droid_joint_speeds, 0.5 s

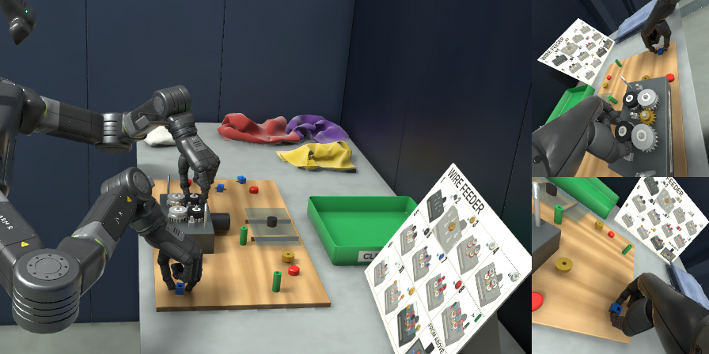R joints 77 60 -70 133 45 -93 81, 449 -226 30, -1 0 -100, 98 -22 -1, 9, tips 15 30 124, 15 63 126, 6 44 74, -10 40 66, -21 39 60. L joints 70 33 -46 110 67 -85 9, 499 71 87, 0 0 -100, -60 80 0, 22, tips 14 -21 124, 14 -72 125, 7 -45 63, -10 -42 56, -22 -42 51. Torso joints 181. Base. Camera 340 -1445 762, 19 91 -38, 98 -18 8

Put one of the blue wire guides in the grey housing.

[0.00, 0.00, 0.00, 0.00, 0.00, 0.00, 0.00, 1.00, 0.002, 0.016, -0.003, 0.003, -0.018, -0.005, 0.000, -0.001, -0.003, 0.000, 0.001, -0.002, -0.001, 0.000, -0.003, 0.00, 0.00, 0.00, 0.00, 0.00, 0.00, 0.00, 0.69, 0.002, 0.009, 0.000, 0.001, -0.012, 0.000, 0.000, 0.005, 0.016, 0.000, 0.001, 0.011, -0.001, 0.004, 0.009, 0.000, 0.000, 0.000, 0.000]
